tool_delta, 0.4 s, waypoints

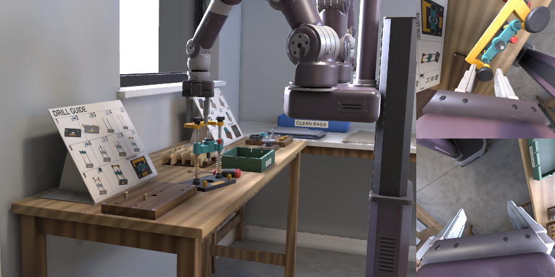R 498 102 1939, 0 100 0, -81 0 59, 94. L -30 186 1647, 0 100 0, 99 0 -15, 42. Base. Camera 407, 0 15 99, 100 -2 0

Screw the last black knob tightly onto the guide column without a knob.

R500500500 L500500500501500425464 B500500500
